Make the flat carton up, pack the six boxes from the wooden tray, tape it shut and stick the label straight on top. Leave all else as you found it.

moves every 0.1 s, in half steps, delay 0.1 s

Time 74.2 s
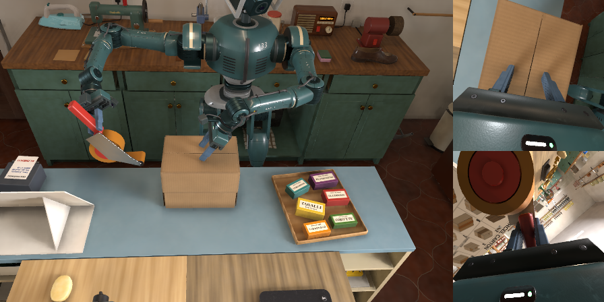C544 R408686458526532409584446506022e394666583 L490713468449586496492500600058e584668506

L484516501 B501506500
L488516501 B501505500
L488516501 B501504500
B500503500
L494516499
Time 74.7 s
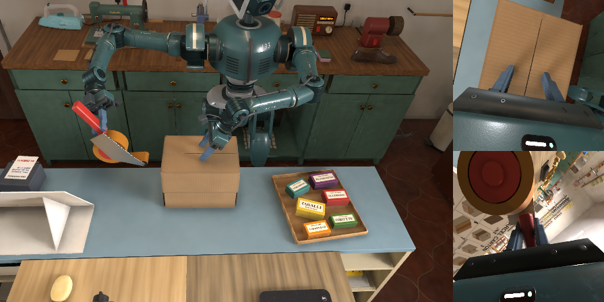C544 R412686457526532409584446506022e397667583 L490713468449586496492500600058e584668506

hold
hold
hold
R514514500 L499502498500500500500
R530528502502502499500
R541534504503502498500
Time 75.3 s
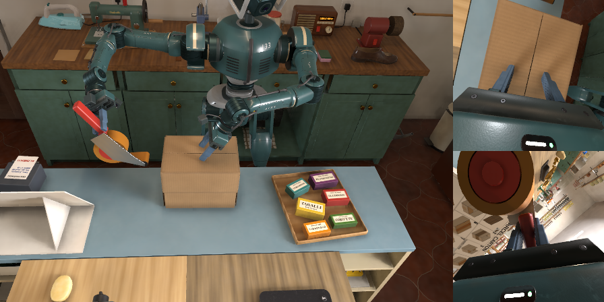C544 R413688458526532409584446506022e397666583 L490713468449586496492500600058e584667506

R541524504503502498500
R535510503
R529498500 L500510500
R522488500
R517484501
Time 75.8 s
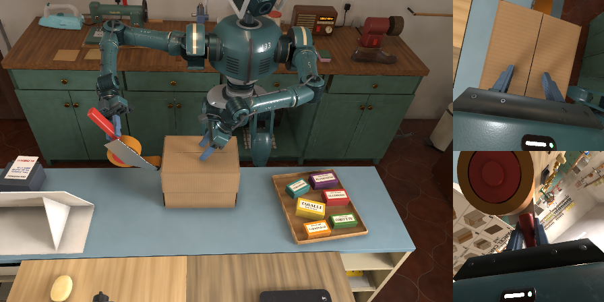C544 R422692458525533409584446503022e398662582 L490713468449586496492500600058e584667506

R514482500
R514482500
R514478500
R514474500
R513470498
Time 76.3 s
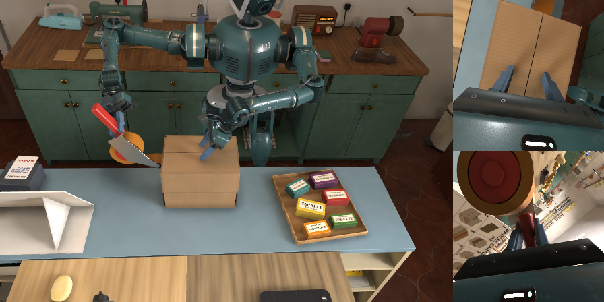C544 R424688459524534409585448503022e398661583 L490713468449586496492500600058e584667506

R512470499
R512470499
R512470499500498493500
R513470498
R512468497
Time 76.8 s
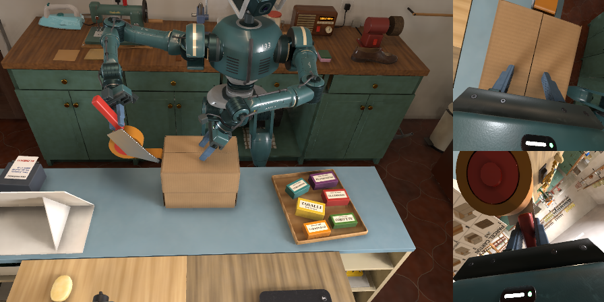C544 R425680459524534409586448503022e398660583 L490713468449586496492500600058e584667506

R512466497
R509468499
R504474499
R507482500499500503500
R519490499498500508500
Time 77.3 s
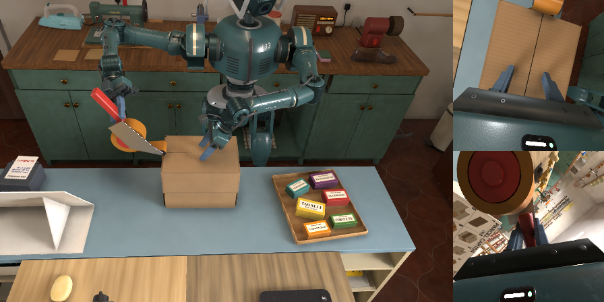C544 R427673459526534409584446504022e398661582 L490713468449586496492500600058e584668506

R529498500499500510500
R530506502499500510500
R527510501499500513500
R527508501499500513500
R530500502500500514500
